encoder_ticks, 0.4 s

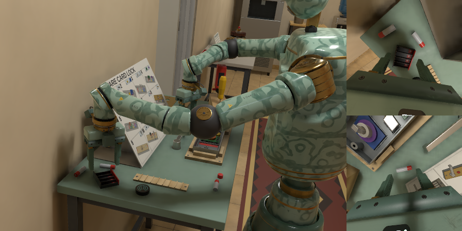R joints 87 30 -94 100 109 -99 -51, 468 -114 56, 1 0 -100, 46 89 0, 62. L joints 69 30 -43 50 91 -118 1, 615 365 54, 1 -1 -100, -72 -69 0, 70. Torso joints 324. Base. Camera 208 1251 613, 21 -90 -37, -96 -26 8
3038,2392,975,3189,3286,924,1465,62,2838,2389,1559,2613,3083,708,2056,70,324,0,0,2048

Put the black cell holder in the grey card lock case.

3037,2391,975,3188,3286,924,1464,62,2827,2363,1553,2557,3033,778,1988,70,324,0,0,2048
